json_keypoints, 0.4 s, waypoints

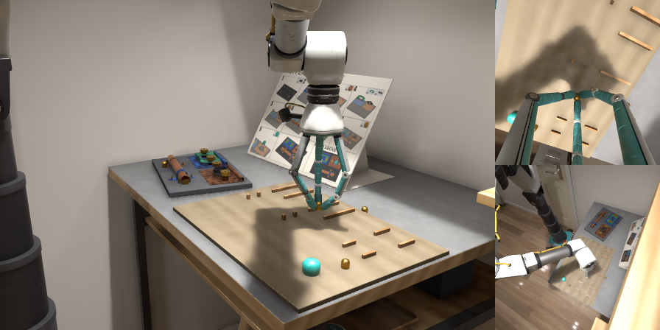R 456 -431 58, 0 0 -100, 93 -37 0, 8, tips 0 -11 198, 8 4 198, -10 5 198. Base. Camera -274 -927 406, 70 66 -29, 69 -73 -1
{"arm": {"points": [455.8, -431.4, 177.9, 443.1, -426.0, 57.9, 469.2, -436.5, 57.9], "thumb": [0.0, -11.0, 197.6], "index": [7.9, 4.3, 197.8], "middle": [-10.0, 5.4, 198.1]}, "base": [0.0, 0.0, 0.000]}

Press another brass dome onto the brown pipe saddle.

{"arm": {"points": [474.0, -302.5, 193.3, 463.7, -301.5, 73.3, 483.5, -304.3, 73.2], "thumb": [0.0, 0.9, 192.9], "index": [-10.1, -1.7, 190.8], "middle": [8.2, -5.2, 190.1]}, "base": [-0.2, 0.1, 0.000]}
